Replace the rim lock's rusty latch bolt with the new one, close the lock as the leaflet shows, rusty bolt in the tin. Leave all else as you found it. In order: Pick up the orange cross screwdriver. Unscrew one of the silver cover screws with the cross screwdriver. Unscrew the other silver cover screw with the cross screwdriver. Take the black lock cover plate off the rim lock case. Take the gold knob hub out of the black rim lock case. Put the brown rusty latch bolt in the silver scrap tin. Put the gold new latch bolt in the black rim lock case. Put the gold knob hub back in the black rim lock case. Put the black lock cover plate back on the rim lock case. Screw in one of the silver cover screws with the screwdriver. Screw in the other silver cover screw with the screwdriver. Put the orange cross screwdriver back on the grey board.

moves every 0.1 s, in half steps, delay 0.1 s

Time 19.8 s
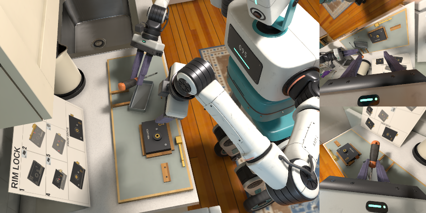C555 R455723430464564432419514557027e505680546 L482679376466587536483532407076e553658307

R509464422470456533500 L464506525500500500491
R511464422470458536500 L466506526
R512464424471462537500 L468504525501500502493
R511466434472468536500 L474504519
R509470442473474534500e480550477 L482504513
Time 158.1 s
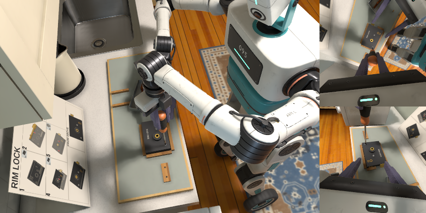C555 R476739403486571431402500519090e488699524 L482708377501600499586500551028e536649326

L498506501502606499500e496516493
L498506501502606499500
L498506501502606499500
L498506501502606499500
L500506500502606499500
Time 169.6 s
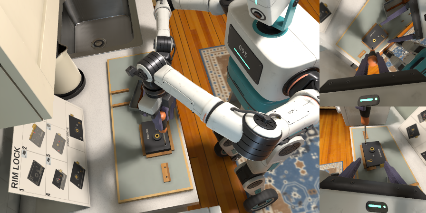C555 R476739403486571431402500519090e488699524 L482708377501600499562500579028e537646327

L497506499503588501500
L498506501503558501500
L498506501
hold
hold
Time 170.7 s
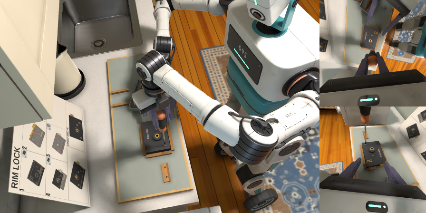C555 R476739403486571431402500519090e488699524 L481705378501600500584499554028e536647328

L477480549498466501500e478476551
L468496566498464501500e470482565
L471508562500464500500
L478516547501464502500
L489514525501464502500
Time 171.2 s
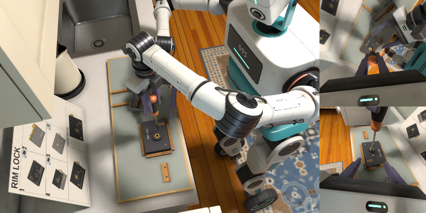C555 R476739403486571431402500519090e488699524 L474704393501600499561500580028e529644342

L495506507501460502500
L498500501501436502500
L502500499500410500500
L502500499500400500500
L500500500500398500500e511476508
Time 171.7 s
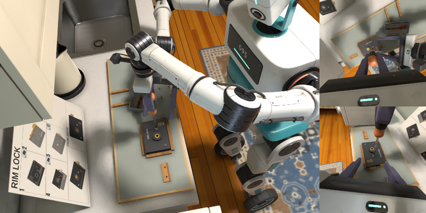C555 R476739403486571431402500519090e488699524 L474705394501600500496500600028e530642344

L500500500500398500500
L500498500501396502500
L500500500500396500500
L500500500500398500500
L500498500498398501500
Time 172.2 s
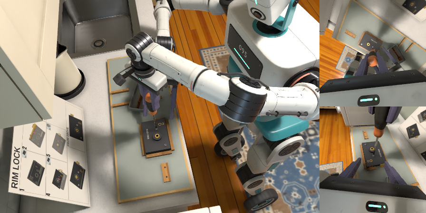C555 R476739403486571431402500519090e488699524 L474705394500600501414500551028e533636346

L500498500500396500500
L500500500500396500500
L500500500500404500500e514476520
L500498500500442500500
L500498500500480500500
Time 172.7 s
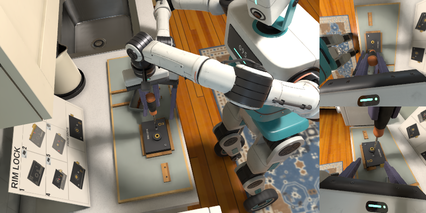C555 R476739403486571431402500519090e488699524 L474705394500600500405500469028e535630350

hold
hold
L501506502
L501512502
L500514500
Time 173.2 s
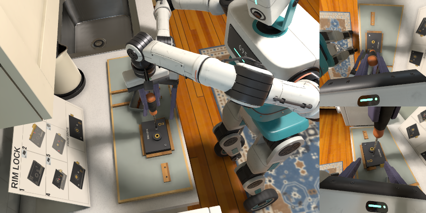C555 R476739403486571431402500519090e488699524 L474706394500600501405500468028e535631350

L500512500
L502508499
hold
hold
L500506500499544498500
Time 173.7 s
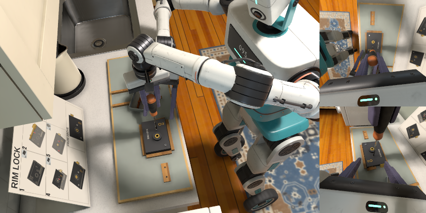C555 R476739403486571431402500519090e488699524 L474707394499600501405500468028e535631350

L500506500499590498500
L502506499500604500500
L501506497500604500500
L499506498500606500500
L499506498499606498500
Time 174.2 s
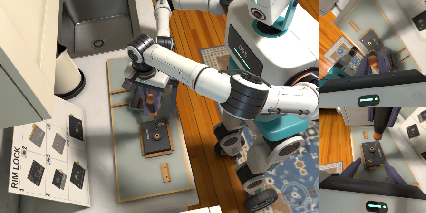C555 R476739403486571431402500519090e488699524 L474707394500600501418500557028e532637346

L498506501499606498500
L500506500500606500500
L500506500502606499500e494518490
L499506498502606499500
L498506501502606499500
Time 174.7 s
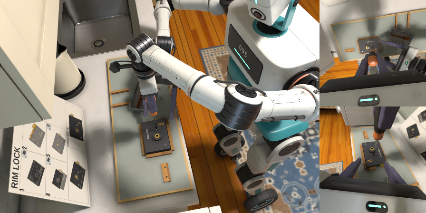C555 R476739403486571431402500519090e488699524 L474707394501600500504500600028e530642344

L498506501500606500500
L498506501502604499500
L500506500502604499500
L500506500502606499500
L498506501502606499500
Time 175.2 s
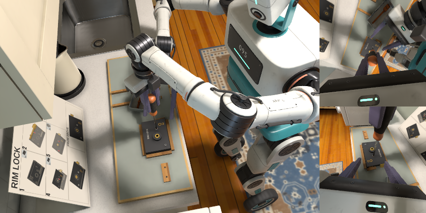C555 R476739403486571431402500519090e488699524 L474707394500600499586500551028e527648342

L499506503502606499500e495514496
L499506503502606499500
L501506502502606499500
L501506502501606497500
L499506503501606497500
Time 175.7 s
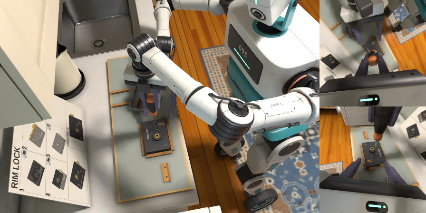C555 R476739403486571431402500519090e488699524 L474707394499600499589500455028e526652341

L501506502501606497500
L501506502501606497500
L501504502501598497500
L501496502501562497500
L501488502502514499500
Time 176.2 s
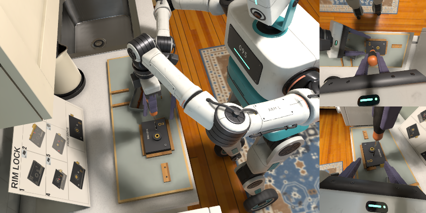C555 R476739403486571431402500519090e488699524 L474707394499600499524499403028e525655341

L503488501502460499500
L502494499500416500500e505482502
L500500500500400500500
L500500500500398500500
L500500500501396502500
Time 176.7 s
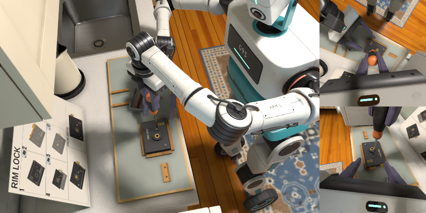C555 R476739403486571431402500519090e488699524 L474706394500600499582499443028e526652342

L500500500501396502500
L500498500500396500500e507480505
L500498500500396500500
L500500500500396500500
L500500500501396502500
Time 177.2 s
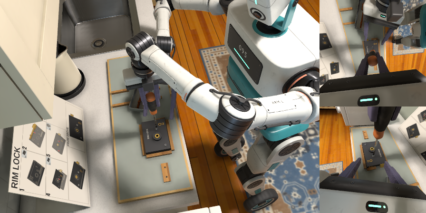C555 R476739403486571431402500519090e488699524 L474706394501600500592499538028e527647342

L500500500501396502500
L500498500500396500500
L500498500500396500500e509476508
L500500500498396501500
L500500500500396500500
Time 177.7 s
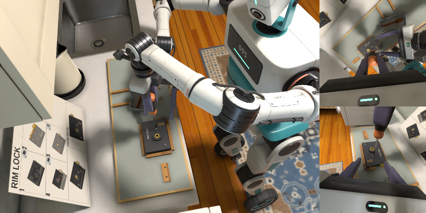C555 R476739403486571431402500519090e488699524 L474706394501600500517500599028e530642344

L500500500500396500500
L500500500501396502500
L500498500499398503500
L500498500500396500500
L500500500500396500500
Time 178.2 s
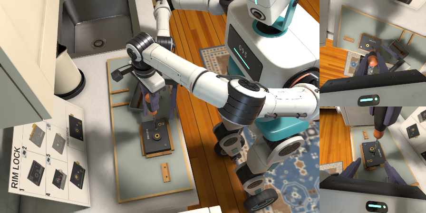C555 R476739403486571431402500519090e488699524 L474706394500600501426500568028e532637346

L500500500500396500500e512474516
L500498500500396500500
L500498500500396500500
L500502500500404500500
L500510500500442500500
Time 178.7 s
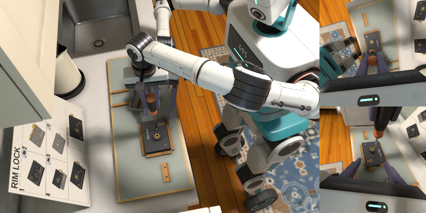C555 R476739403486571431402500519090e488699524 L474706394500600501403500476028e535631350

L500514500500480500500
L502512499
hold
hold
L500506500499546498500
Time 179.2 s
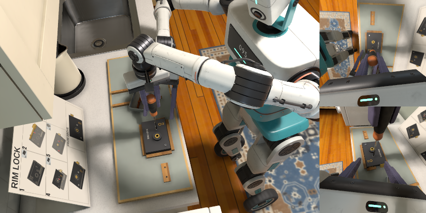C555 R476739403486571431402500519090e488699524 L474707394499600501405500468028e535631350

L500506500499590498500
L501506497500604500500
L501506497502606499500
L499506498499606498500
L500506500499606498500
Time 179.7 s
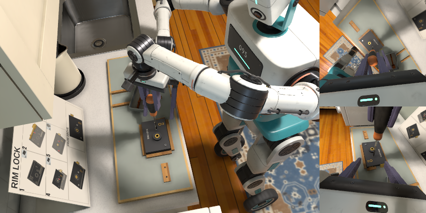C555 R476739403486571431402500519090e488699524 L474707394500600500417500556028e532637346

L500506500500606500500e491520489
L499506498502606499500
L499506498502608499500
L499506498502608499500
L498506501500606500500
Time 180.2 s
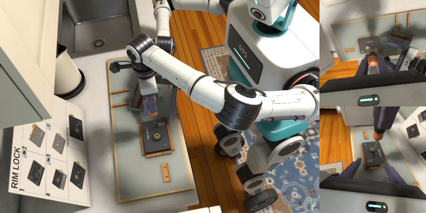C555 R476739403486571431402500519090e488699524 L474708394501600500504500600028e529643343

L498506501500606500500
L498506501502606499500e493518492
L499506498502606499500
L500506500502606499500
L498506501502606499500
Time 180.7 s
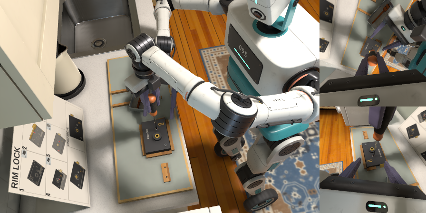C555 R476739403486571431402500519090e488699524 L474708394500600499586501551028e528647342

L498506501501606497500
L498506501501608497500
L501506502502608499500
L501506502502606499500
L500506500501606497500e498512497
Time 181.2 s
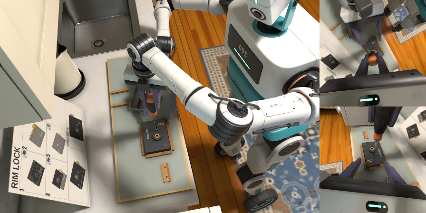C555 R476739403486571431402500519090e488699524 L474708394499600499589500455028e526652341

L500506500501606497500
L501506502501606497500
L501504502501600497500
L500496500501562497500
L500488500502516499500
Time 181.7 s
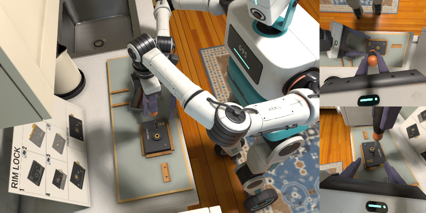C555 R476739403486571431402500519090e488699524 L474707394499600499524500403028e525655341

L503488501502460499500
L502494499500416500500
L500500500500400500500
L498500501500396500500e506482503
L498500501500396500500
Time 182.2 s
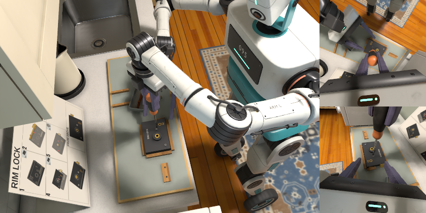C555 R476739403486571431402500519090e488699524 L474706394500600500582500443028e526651342

L500500500501396502500
L502500499501396502500
L502498499500396500500
L500498500500396500500
L498500501501396502500
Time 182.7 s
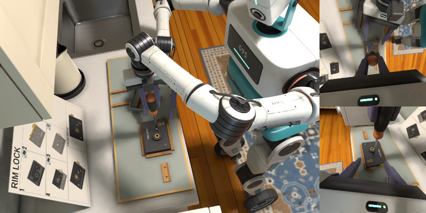C555 R476739403486571431402500519090e488699524 L474706394501600500592500538028e527648342

L500500500500396500500e509478504
L502498499500396500500
L501498502500396500500
L500500500500396500500
L499500498498396501500
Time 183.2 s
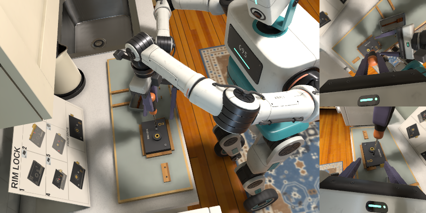C555 R476739403486571431402500519090e488699524 L474706394501600500517500599028e529643344

L500500500499396503500
L501500502501398502500e511476508
L500498500500396500500
L500498500500396500500
L500500500500396500500
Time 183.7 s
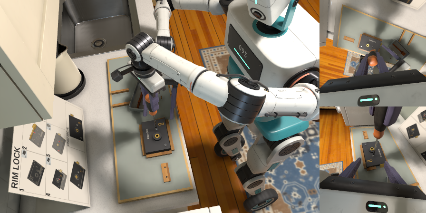C555 R476739403486571431402500519090e488699524 L474706394500600500426500568028e532637346

L500500500500396500500
L500500500500396500500
L500498500500396500500
L500500500500404500500e514476520
L499508498500442500500
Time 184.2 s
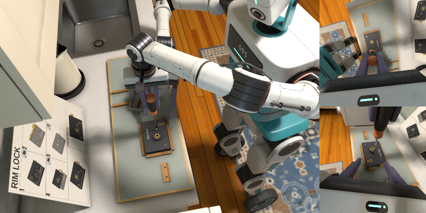C555 R476739403486571431402500519090e488699524 L474706394500600501403500476028e535631350

L500516500498480501500
hold
L502506499500500500500
hold
hold
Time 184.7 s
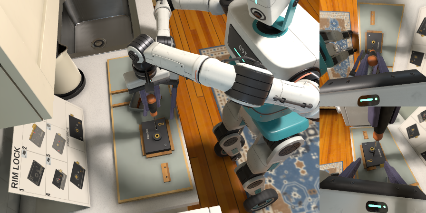C555 R476739403486571431402500519090e488699524 L474708394499600501405499467028e535631351

L500506500499546498500
L500506500499590498500
L501506497499604498500
L501506497502606499500
L499506498500606500500
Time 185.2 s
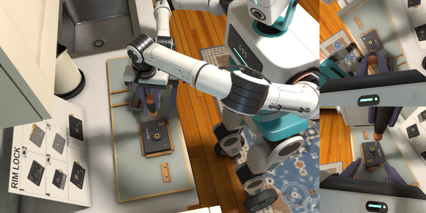C555 R476739403486571431402500519090e488699524 L474708394500600500408500539028e533636347

L499506498500606500500
L499506498500608500500
L499506498500608500500
L497506499500606500500
L497506499502606499500e492518493
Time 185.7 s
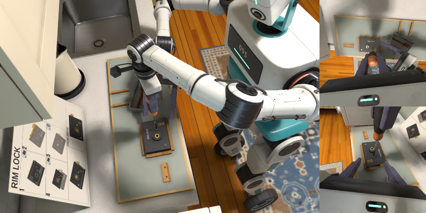C555 R476739403486571431402500519090e488699524 L474708394500600500484500599028e530642344

L497506499502606499500
L500506500500606500500
L500506500500606500500
L498506501502606499500
L498506501502606499500
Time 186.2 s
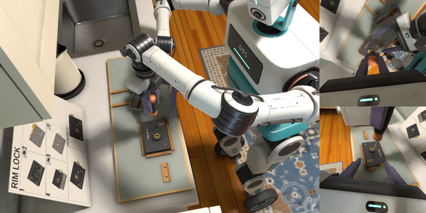C555 R476739403486571431402500519090e488699524 L474708394500600499574501567028e528646343

L498506501502606499500
L498506501502608499500
L498506501502608499500
L500506500502606499500e496514493
L500506500501606497500
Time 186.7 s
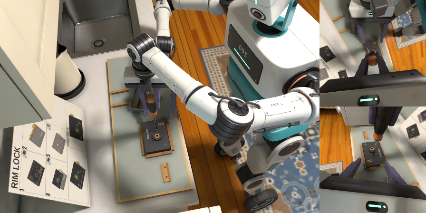C555 R476739403486571431402500519090e488699524 L474708394499600499596500473028e526651341

L499506503501606497500
L501506502501606497500
L501506502501606497500
L500504500501600497500
L500496500501562497500
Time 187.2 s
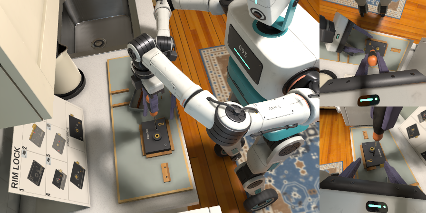C555 R476739403486571431402500519090e488699524 L474708394499600499531499405028e525655341

L502488499502514499500
L503488501500460500500
L500494500500418500500e505482504
L500500500500400500500
L500500500501396502500
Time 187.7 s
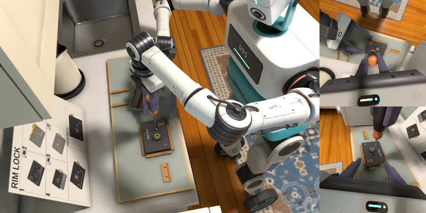C555 R476739403486571431402500519090e488699524 L474706394500600499569499428028e526652342

L500500500501396502500
L500498500501396502500
L500498500500396500500
L500500500500396500500e507482505
L500500500501396502500
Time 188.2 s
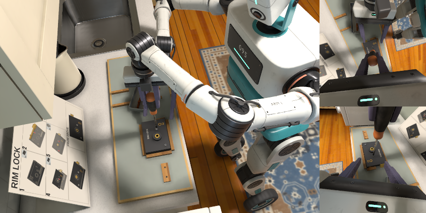C555 R476739403486571431402500519090e488699524 L474706394501600499598500519028e527648342

L500498500501396502500
L500500500500396500500
L500500500500396500500
L501500502501398502500e509478504
L500498500501396502500
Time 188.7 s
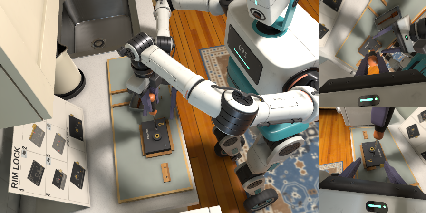C555 R476739403486571431402500519090e488699524 L474706394500600500537500593028e529644343

L500498500500396500500
L500500500500396500500
L500500500500396500500
L500498500500396500500
L500500500500396500500e511474512
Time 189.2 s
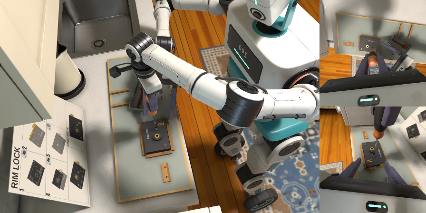C555 R476739403486571431402500519090e488699524 L474706394500600501441500581028e531639345

L500500500498396501500
L500500500498396501500
L500500500500396500500
L500498500501396502500
L500500500501404502500
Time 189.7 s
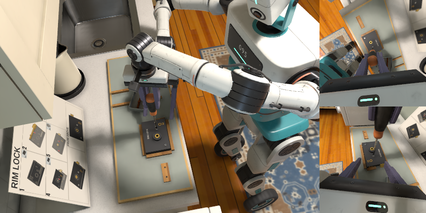C555 R476739403486571431402500519090e488699524 L474706394500600500400500494028e534632349

L502508499500442500500
L501516497499480498500
L500512500
hold
L502506499
hold
L502506499500508500500
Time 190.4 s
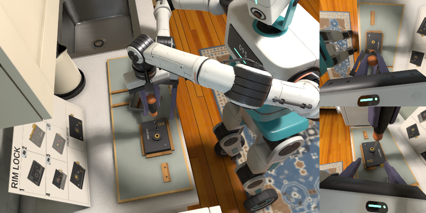C555 R476739403486571431402500519090e488699524 L474708394499600500405500468028e535631350

L501506497499546498500
L499506498499586498500
L499506498499602498500
L499506498500606500500
L501506497500606500500e492520486
